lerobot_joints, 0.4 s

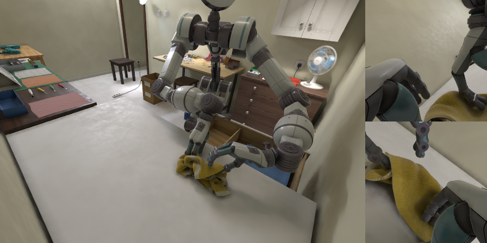R joints 73 1 -66 88 5 -93 71, 716 226 174, 5 0 -100, 99 -11 5, 42, tips 22 27 153, 30 89 155, 6 89 154. L joints 58 51 -31 73 139 -56 -89, 799 345 248, 35 -61 -71, -34 62 -70, 50, tips 21 -23 153, 30 -93 155, 6 -93 155. Torso joints 450. Base. Camera 1265 421 736, -74 -38 -55, -49 87 5
{"right_j1.pos": 72.5, "right_j2.pos": 0.7, "right_j3.pos": -66.5, "right_j4.pos": 87.7, "right_j5.pos": 5.0, "right_j6.pos": -93.5, "right_j7.pos": 71.3, "right_grip.pos": 35, "right_thumb_x.pos": 21.5, "right_thumb_y.pos": 27.3, "right_thumb_z.pos": 153.2, "right_index_x.pos": 29.7, "right_index_y.pos": 89.4, "right_index_z.pos": 154.7, "right_middle_x.pos": 5.7, "right_middle_y.pos": 89.2, "right_middle_z.pos": 154.2, "left_j1.pos": 57.6, "left_j2.pos": 50.7, "left_j3.pos": -30.9, "left_j4.pos": 73.1, "left_j5.pos": 138.8, "left_j6.pos": -55.7, "left_j7.pos": -88.8, "left_grip.pos": 42, "left_thumb_x.pos": 21.3, "left_thumb_y.pos": -22.7, "left_thumb_z.pos": 153.3, "left_index_x.pos": 29.9, "left_index_y.pos": -93.3, "left_index_z.pos": 154.6, "left_middle_x.pos": 5.5, "left_middle_y.pos": -93.5, "left_middle_z.pos": 154.8, "t1.pos": 449.7, "forward.pos": 0.0, "left.pos": 0.0, "turn_left.pos": 0.0}

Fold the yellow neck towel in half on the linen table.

{"right_j1.pos": 72.3, "right_j2.pos": 0.7, "right_j3.pos": -66.6, "right_j4.pos": 87.3, "right_j5.pos": 4.9, "right_j6.pos": -93.1, "right_j7.pos": 71.3, "right_grip.pos": 36, "right_thumb_x.pos": 21.5, "right_thumb_y.pos": 26.4, "right_thumb_z.pos": 153.8, "right_index_x.pos": 29.7, "right_index_y.pos": 88.4, "right_index_z.pos": 154.7, "right_middle_x.pos": 5.7, "right_middle_y.pos": 89.0, "right_middle_z.pos": 154.4, "left_j1.pos": 58.2, "left_j2.pos": 51.3, "left_j3.pos": -30.8, "left_j4.pos": 74.5, "left_j5.pos": 138.2, "left_j6.pos": -55.1, "left_j7.pos": -86.9, "left_grip.pos": 43, "left_thumb_x.pos": 21.5, "left_thumb_y.pos": -22.4, "left_thumb_z.pos": 153.3, "left_index_x.pos": 29.8, "left_index_y.pos": -93.6, "left_index_z.pos": 154.5, "left_middle_x.pos": 5.6, "left_middle_y.pos": -93.5, "left_middle_z.pos": 154.8, "t1.pos": 449.5, "forward.pos": 0.0, "left.pos": 0.1, "turn_left.pos": 0.0}
